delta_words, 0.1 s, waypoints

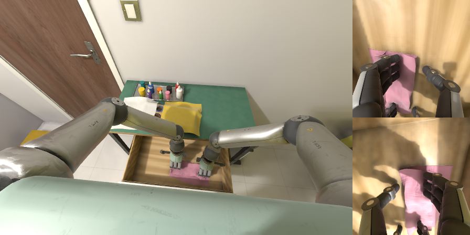R 167 851 198, -1 100 -7, -15 -7 -99, 51, tips 0 -35 145, 23 34 146, 0 34 147, -23 34 146. L 4 853 241, 0 100 -6, 19 6 98, 49, tips 0 34 145, 23 -33 146, 0 -33 147, -23 -33 147. Base. Head 5 56. Camera 1491, 0 83 56, 100 0 0

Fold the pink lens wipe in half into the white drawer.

R down 6 tipaway 0 close 1t500500500i500501500m500500500r500501500 L down 6 near 1 close 1t500500500i500500500m500499500r500499500 B500500500 E497499
